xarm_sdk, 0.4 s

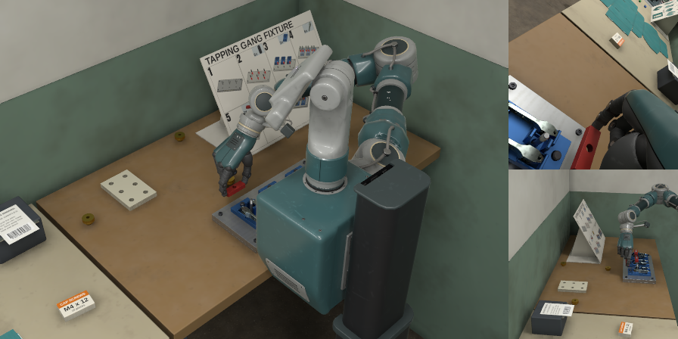R 408 -92 87, 2 2 -100, -2 100 2, 33, tips 15 15 124, 15 80 125, 6 45 63, -10 43 56, -22 41 51. Base. Camera -565 743 1159, 57 -53 -62, -68 -73 0
arm.set_servo_cartesian([407.9, -91.7, 87.4, 178.8, 0.9, -179.1])
arm.set_gripper_position(289)
arm.move_thumb(15.0, 14.6, 124.5)
arm.move_index(14.8, 80.0, 125.3)
arm.move_middle(6.1, 44.7, 63.1)
arm.move_ring(-10.1, 42.5, 55.9)
arm.move_little(-21.6, 41.1, 51.1)
base.move(0.0, 0.0, 0.0)

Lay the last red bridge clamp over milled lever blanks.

arm.set_servo_cartesian([356.9, -99.0, 92.9, 178.7, 1.0, -179.8])
arm.set_gripper_position(152)
arm.move_thumb(16.1, 32.9, 122.1)
arm.move_index(17.0, 62.2, 123.2)
arm.move_middle(6.1, 44.3, 63.1)
arm.move_ring(-10.2, 42.7, 55.6)
arm.move_little(-21.4, 41.5, 51.3)
base.move(-0.2, 0.2, 0.0)
